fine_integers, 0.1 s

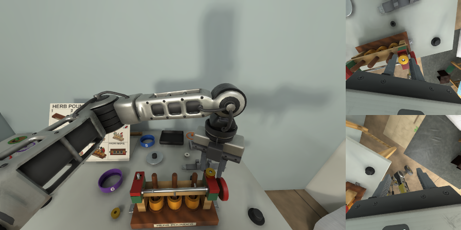R 319 -359 150, 0 0 -100, -48 -88 0, 69. L 380 -24 191, 0 0 -100, -21 -98 0, 34. Base. Camera 129 24 477, 87 23 -44, 26 -97 0
31875,-35950,15045,-30452,7703,53,6903,37956,-2411,19101,-31209,3351,-19,3404,0,0,0

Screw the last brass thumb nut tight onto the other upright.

31869,-35948,15048,-30452,7703,51,6903,38957,-1111,20601,-31262,2806,-18,3904,0,-1,0
